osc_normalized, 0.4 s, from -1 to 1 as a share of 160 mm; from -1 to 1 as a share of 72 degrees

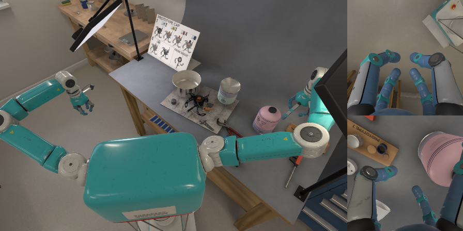R 236 -724 1027, 2 1 -100, 91 42 2, 37, tips 0 -25 123, 96 0 109, 0 25 123, -93 0 111. L 417 331 996, 0 0 -100, 0 -100 0, 25, tips 0 19 123, 19 0 123, 0 -19 123, -19 0 123. Base. Camera -258 -107 1737, 61 -3 -79, -11 -99 -5

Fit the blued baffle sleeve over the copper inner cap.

[-0.178, -0.305, -0.438, 0.002, 0.005, -0.308, 0.41, 0.000, 0.000, 0.000, 0.000, 0.000, 0.000, 0.000, 0.000, 0.000, 0.000, 0.000, 0.000, 0.000, 0.000, 0.000, 0.000, 0.000, 0.000, 0.59, 0.000, 0.000, 0.000, 0.000, 0.000, 0.000, 0.000, 0.000, 0.000, 0.000, 0.000, 0.000, 0.000, 0.000, 0.000]
